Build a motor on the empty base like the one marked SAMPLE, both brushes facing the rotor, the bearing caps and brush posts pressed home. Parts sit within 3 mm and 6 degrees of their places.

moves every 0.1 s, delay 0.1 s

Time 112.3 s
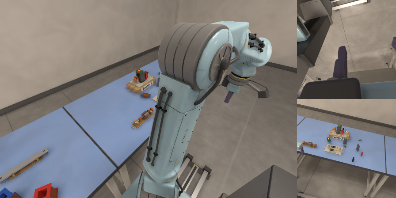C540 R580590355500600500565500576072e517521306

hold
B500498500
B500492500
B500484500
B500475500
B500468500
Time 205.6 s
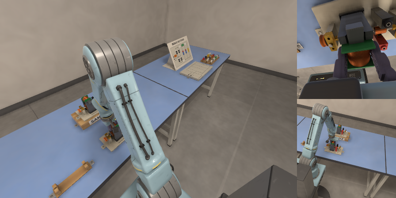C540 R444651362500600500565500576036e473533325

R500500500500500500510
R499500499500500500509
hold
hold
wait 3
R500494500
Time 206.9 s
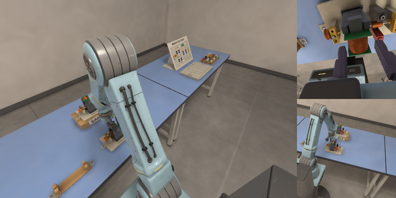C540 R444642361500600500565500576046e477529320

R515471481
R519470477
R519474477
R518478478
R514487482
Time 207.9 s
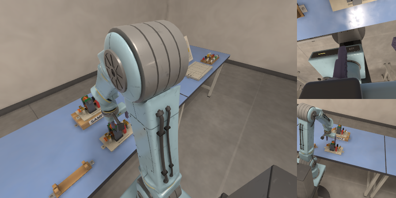C540 R457622345500600500565500576072e496519296

hold
hold
hold
hold
hold
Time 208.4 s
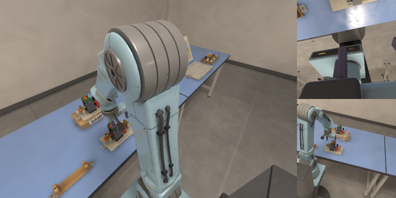C540 R457622345500600500565500576072e496519296

hold
hold
hold
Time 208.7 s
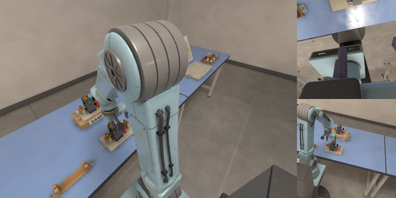C540 R457622345500600500565500576072e496519296

hold
hold
hold
hold
hold
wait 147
done
